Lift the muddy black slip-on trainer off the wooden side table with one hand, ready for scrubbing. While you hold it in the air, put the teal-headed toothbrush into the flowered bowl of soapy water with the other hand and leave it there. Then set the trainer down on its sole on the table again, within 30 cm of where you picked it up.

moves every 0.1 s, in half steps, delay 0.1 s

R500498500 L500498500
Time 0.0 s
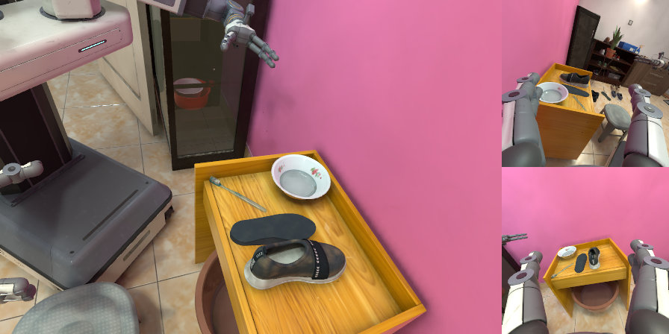C544 R443575298595507531530517406126t500425646i512574647m488574647e379564302 L510584448526507404407475473126t500575645i512426647m488426647e473572496

hold
hold
hold
R498498500
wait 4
R502500502t500501500i500499500m500499500 L500500498t500499500i500501500m500501500
R517508507498500502500t500509500i500491500m500491500 L500508490503500506500t500491500i500509500m500509500
R539520514495500507500t500512500i500488500m500488500 L505520479509500515500t500488500i500512500m500512500
R562534522492500513500t500511500i500489500m500489500 L506536465514500524500t500489500i500511500m500511500
R579544528490500516500t500508499i500490499m500490499 L505548455517500530500t500491500i500511500m500511500
R590550532491502518500t500507500i500490500m500490500 L502556449521500531500t500493500i500511500m500511500
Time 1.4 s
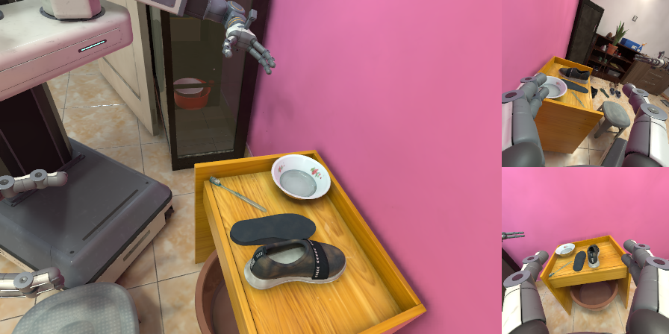C544 R450580300594512531529516406109t500436646i512562647m488562647e385565304 L511589444525515404410467472110t500564646i512437647m488437647e474572492

R595552533489502518500t500506500i500496500m500496500 L502560449523498531500t500494500i500511500m500511500
R595552533489502518500t500506500i500495500m500495500 L500562451525496530500t500494500i500511500m500511500
R595552533489500518500t500498500i500498500m500498500 L498562452527496530500t500494499i500511497m500511497
R595552533489502520500t500505501i500491500m500491500 L495562454529494528500t500493499i500511493m500511493
R595552533489502520500t500502500i500499500m500499500 L493562457531492525500t500492500i500507496m500507496
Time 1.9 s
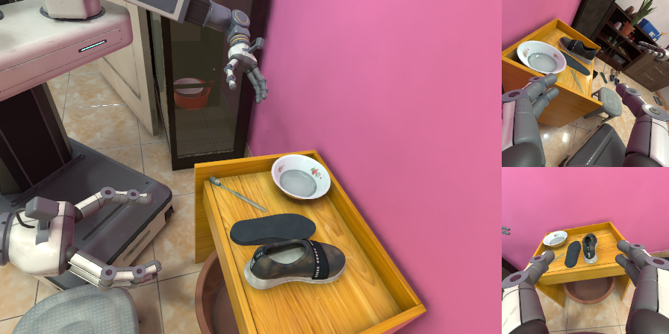C544 R477595309590532529527511404093t500443646i512553647m488553647e410568312 L512607430518542411423450460081t500553646i512455646m488455646e477573476

R595552533489502518500t500504500i500497500m500497500 L493562459530490523500t500491498i500505494m500505494
R595552533489500518500t500512500i500493500m500493500 L493562459532490521500t500491495
R595552533489500518500t500500499i500502500m500502500 L494560461535490519500i500500499m500500499
R595550533489502518500 L494556462537488514500t500496502i500504499m500504499
R595552533489502518500 L494554462536486508500t500501500i500500499m500500499
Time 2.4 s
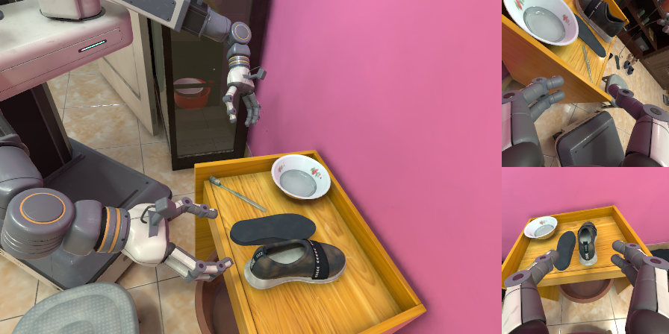C544 R501610318584549524525506403080t500451646i512548647m488548647e435573320 L510624420514569429437451440063t500541641i512461639m488462639e477573460

R593550533489500518500 L496550462537484504500t500497499i500501500m500501500
R584544529490500516500 L499544460536482496500t500493497i500503500m500503500
R571536525492502513500 L503534455535482490500t500499496i500499500m500499500
R552528518493502509500 L505522446529484481500t500500497
R534518513495500507500 L508510436526486473500t500502497
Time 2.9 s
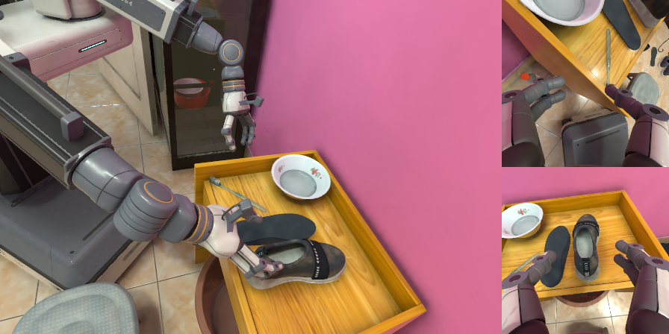C544 R523623325576562519523501403088t500447645i512552647m488552647e457577326 L511636409524587456448474419056t500537640i512464639m488464639e471574438

R515508508 L506494424517490467500
R505500503 L504482414508494464500
L496474415501498467500
L491474422497502472500
L491478443494502479500
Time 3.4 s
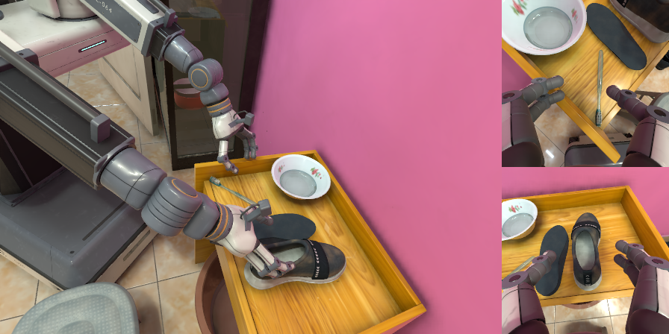C544 R526625326575564518523500403088t500447645i512552647m488552647e460577327 L512634389550580467449497414059t500539638i512462639m488462639e460575419

L494484461494502487500
L495490481
hold
L500496500
hold
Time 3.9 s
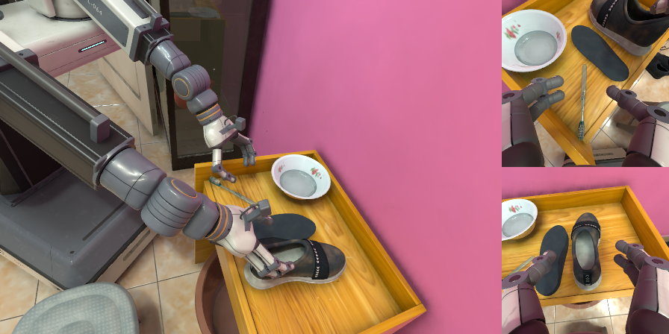C544 R526625326575564518523500403088t500447645i512552647m488552647e460577327 L511631382556575464448498415059t500539638i512462639m488462639e457575416

hold
hold
R498496500 L498496502500500498500
R498494500
hold
hold
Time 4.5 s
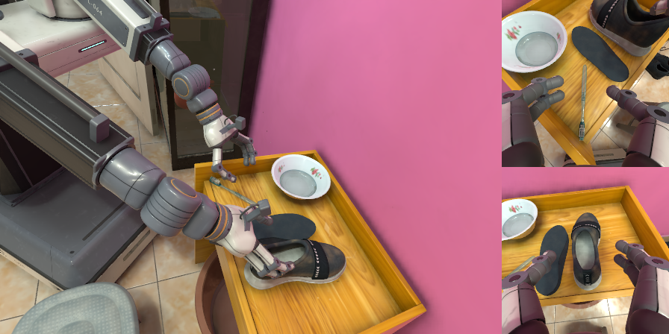C544 R526624326575564518523500403088t500447645i512552647m488552647e460577327 L511631382557574464448499415059t500539638i512462639m488462639e457575416

hold
R505514503t500503501i500499500m500499500 L500504500505500507500t500495495i500508492m500508492
R511532504t500509500i500495500m500495500 L500510500509500515500t500489492i500512492m500512492
R517550505t500503500i500499500m500499500 L500518500514500522500t500489493i500511493m500511493
R519558507500502500500t500508500i500494500m500494500 L500524500519500527500i500508497m500508497
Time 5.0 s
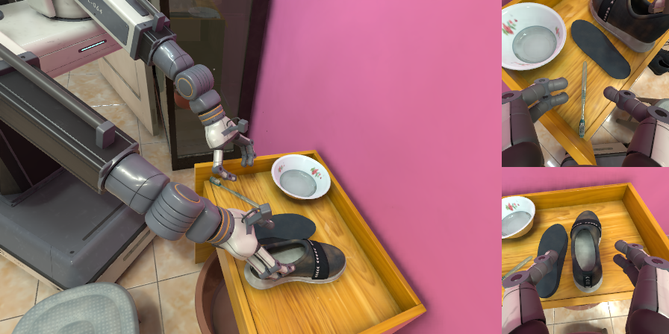C544 R528630326575564518523500403080t500452645i512549647m488549647e462582327 L511633382550581468448499415040t500530631i512472631m488472631e461574414

R519558507t500497500i500499500m500499500 L502528498521500531500
R517550507t500502500i500496500m500496500 L502530498522500533500t500498500i500503500m500503500
R515538504t500498500 L502530500522502533500t500498500
R511526502t500503500i500496500m500496500 L502530500522502533500t500497500
R506512501i500495500m500495500 L502526500519500529500
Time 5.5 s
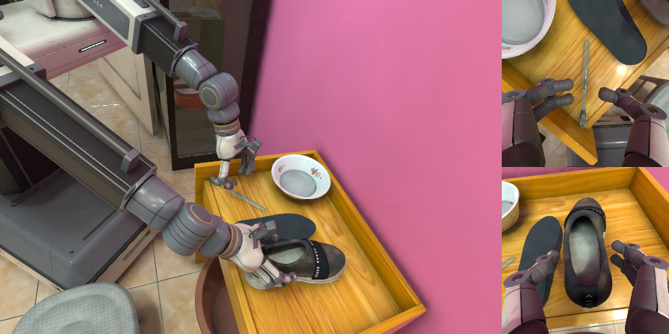C544 R532642327575564518523500403076t500453646i512546647m488546647e466592328 L511641382527595483447500415032t500526630i512477631m488477631e473575406

Rt500504500 L502520498516500526500
Ri500495500m500495500 L500514498511500518500
Rt500504500i500495500m500495500 L500510500508500513500
Rt500504500i500495500m500495500
Rt500505500i500495500m500495500
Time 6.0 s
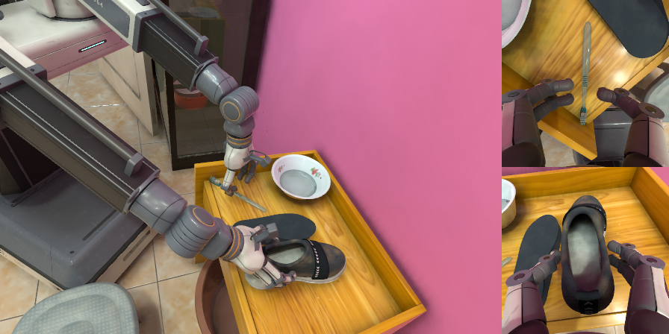C544 R533643328575564518523500403065t500457646i512540647m488540647e467594328 L511646382510599494447500415030t500524630i512477631m488477631e484577399

Rt500505500i500495500m500495500
Rt500505500i500495500m500495500 L500498500
Rt500499500i500495500m500500499
Rt500504499i500497499m500497499 L500498500500500502500
Rt500513498i500491498m500490498
Rt500523495i500485497m500484497
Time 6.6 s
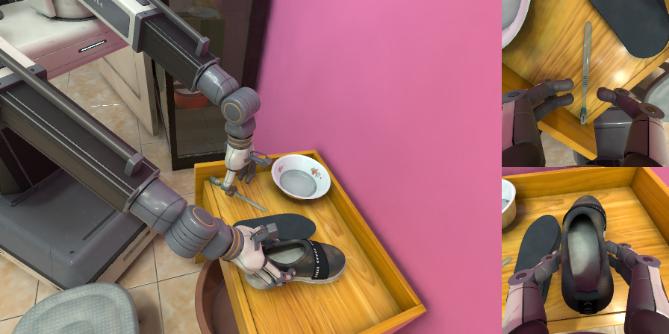C544 R533643328575564518523500403059t500460646i512534647m488536646e467594328 L511646382509599495447500415030t500524630i512477631m488477631e485578398

Rt500525494i500483496m500482496
Rt500525494i500482496m500481496
R498494500i500481496m500480496 L498500500
R498476502 L498516500
R500454502 L500532500
R505430503 L500540502500498498500
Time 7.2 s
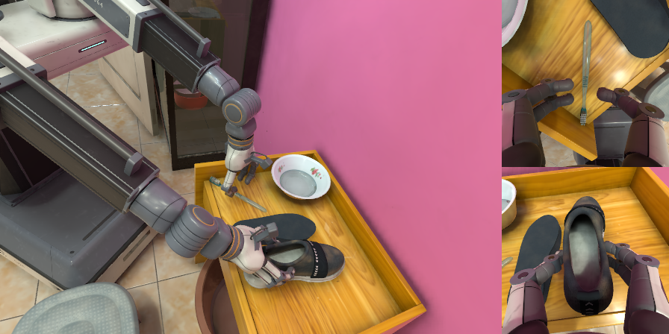C544 R533642328575564518523500403051t500465645i512532646m488533646e467593328 L511648382508599495447500415030t500524630i512477631m488477631e486579398

R509414503 L500540502
R513412504 L498532502
R513422504 L500524500500500500500
R511440504
R509458503 L498508500
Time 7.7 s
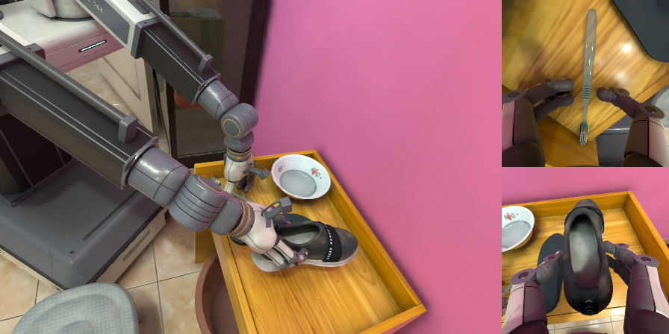C544 R536622328574564518523500403050t500465645i512531646m488532646e469574329 L512657382509599495448500415029t500524629i512477631m488477629e486586398

R504478501 Lt500501501m500499502
Lt500499499i500502499m500500501
Lt500498499i500503499m500501501
hold
hold
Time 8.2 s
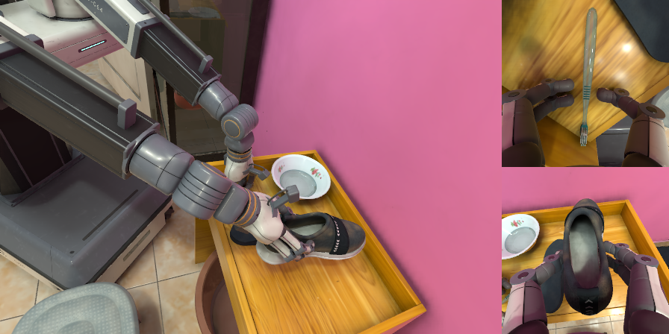C544 R536618329574564518523500403050t500465645i512531646m488532646e469572329 L512657382509599495448500415027t500523628i512479630m488478628e486587398

L498502498t500499501m500501502
L498500498i500501500
Lt500497499i500503499m500503501
L498500500t500496499i500504499m500504501
Lt500496499i500504499m500504501
Lt500496500m500504501
Lt500497500i500503500m500503501
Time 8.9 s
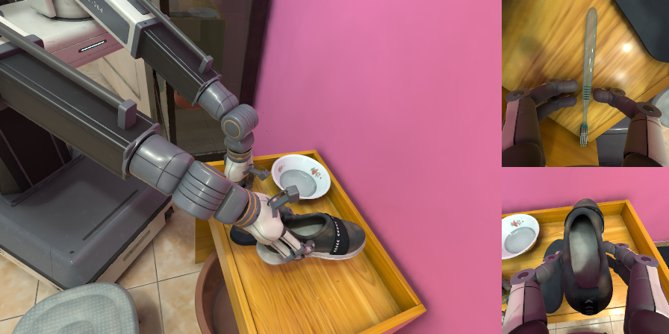C544 R536618329575564518523500403050t500465645i512531646m488532646e469572329 L512657382509599495448500415017t500517627i512484629m488483628e486587398

Lt500497500i500503500m500503501
Lt500497499i500503500m500503501
Lt500497499i500503500m500503501
Li500503500m500503501
Lt500497500i500503500m500503501
Lm500503501
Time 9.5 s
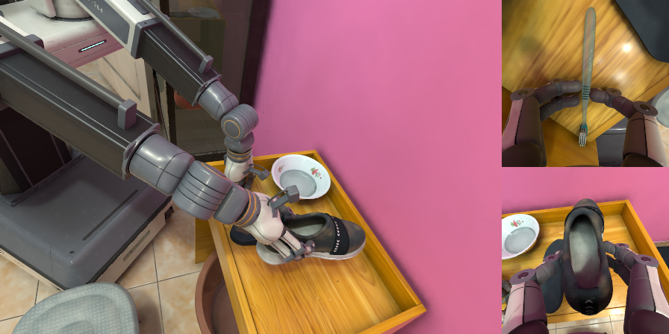C544 R536618329575564518523500403050t500465645i512531646m488532646e469572329 L512657382509599495448500415009t500513627i512488629m488486628e486587398

Lt500497500i500503500m500503501
L500498500i500503499m500503500
Lt500497499i500504499m500503501
Lt500496499
Li500504499
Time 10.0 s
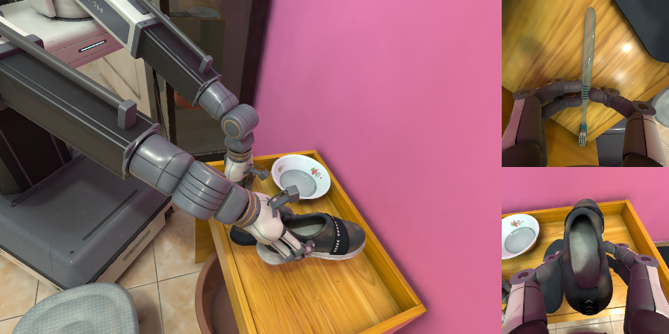C544 R536618329575564518523500403050t500465645i512531646m488532646e469572329 L512657382509599495448500415006t500512627i512489629m488489628e486586398

L498498500i500505498m500502500
L498500500t500495498m500503500
Rm500484497 L498502498
hold
hold
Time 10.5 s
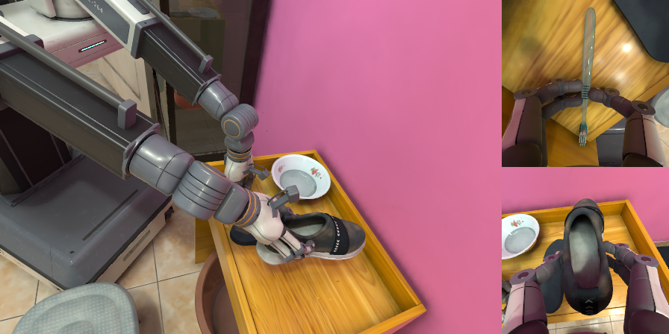C544 R536618329575564518523500403050t500465645i512531646m488533646e469572329 L512657382509599495448500414005t500512628i512489630m488490628e486586398

L498488500
L500468502
L509444503498500498500m500502500
L519426503497502496500t500497498i500504499
L537414504495502493500
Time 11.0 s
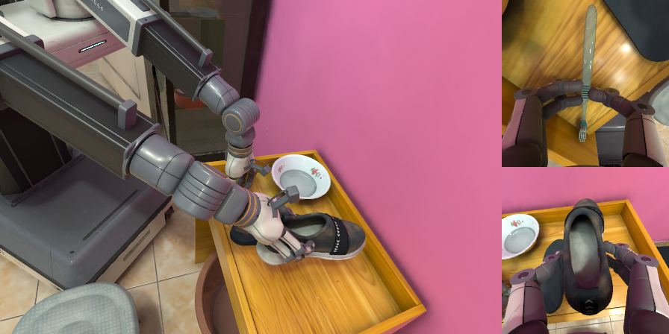C544 R537618329574564518523500403050t500465645i512531646m488533646e469572329 L513649383510599494448500415005t500512629i512490630m488489630e487579399

L554412505494502489500
L574432508492502487500t500496498i500503499
L593456509489502484500
L605478509487502482500
L607488509487502480500
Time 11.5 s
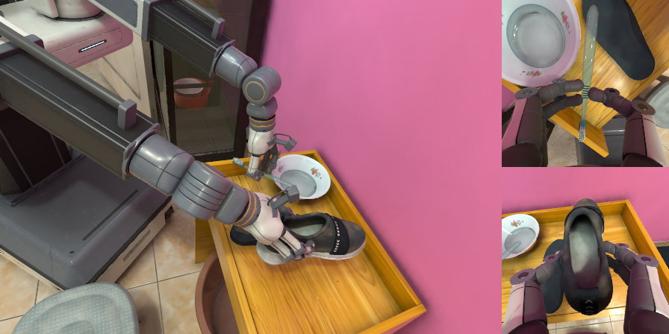C544 R537618329574564518523500403050t500465645i512531646m488533646e469572329 L531633384520597487446500416005t500512629i512490630m488489630e499568404

L607494509487504480500t500495497i500504498m500503498
L603496510489504480500i500505498m500504498
L591496509489502482500t500494496
L577496510489502484500
L558496507492502487500
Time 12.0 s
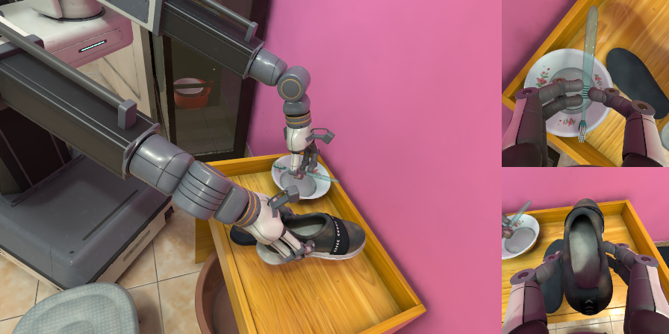C544 R536618329574564518523500403050t500465645i512531646m488533646e469572329 L557632386534591476444499417005t500512629i512490630m488490630e514571410

L539496504494500491500t500496497i500504498m500502499
L518496501
Li500504499
hold
hold
